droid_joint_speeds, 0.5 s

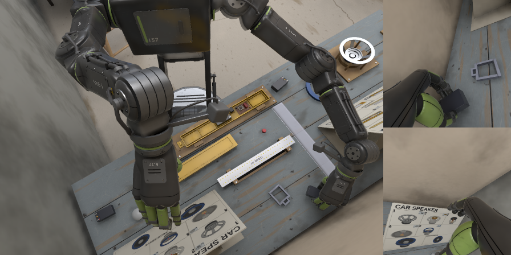R joints 113 -10 -69 36 64 -92 43, 610 60 463, -1 0 -100, 100 0 -1, 96, tips 15 -12 123, 21 106 124, 4 106 125, -13 107 122, -28 104 102. L joints 49 53 -37 51 86 -60 -45, 578 490 60, 1 0 -100, -90 43 -1, 29, tips 15 -24 124, 24 -68 125, 6 -68 125, -10 -41 57, -21 -40 52. Torso joints 456. Base. Camera 675 134 951, -37 -8 -93, 1 100 -8

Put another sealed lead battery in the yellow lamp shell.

[-0.01, 0.01, 0.00, 0.03, 0.00, 0.00, 0.01, 0.00, 0.000, 0.000, 0.000, 0.000, 0.000, 0.000, 0.000, 0.000, 0.000, 0.000, 0.000, 0.000, 0.000, 0.000, 0.000, -0.17, 0.23, -0.11, 0.63, -0.12, 0.16, 0.62, 0.85, 0.000, 0.000, 0.000, 0.000, 0.000, 0.000, 0.000, 0.000, 0.000, -0.002, -0.001, -0.001, -0.001, -0.003, -0.002, 0.002, 0.000, 0.000, 0.000]
